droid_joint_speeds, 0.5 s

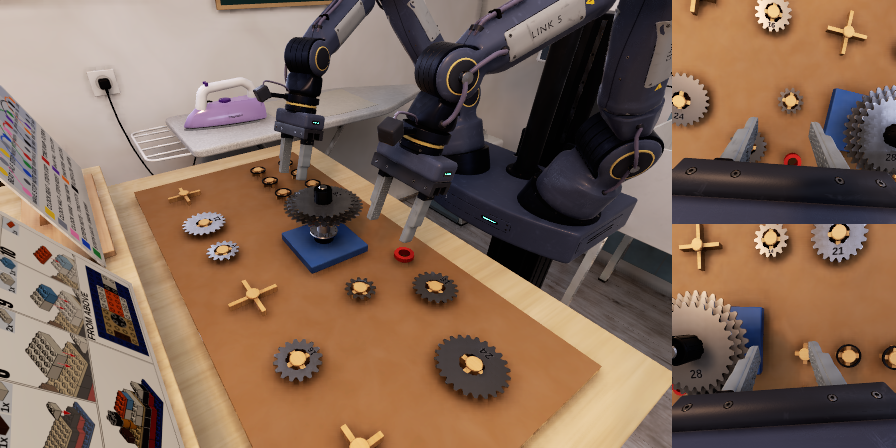R joints 5 29 13 93 -27 45 15, 552 -185 131, 29 15 -95, 9 -99 -12, 56. L joints -32 32 -21 92 -14 47 28, 541 112 160, 29 -4 -96, 10 -99 7, 59. Torso joints 508. Base. Camera 879 460 482, -46 -68 -56, -83 56 0

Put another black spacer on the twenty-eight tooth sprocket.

[0.13, 0.27, -0.20, -0.25, -0.06, 0.39, -0.12, 0.49, 0.54, 0.09, 0.06, -0.08, 0.10, 0.13, -0.62, 0.00, 0.000, 0.000, 0.000, 0.000]
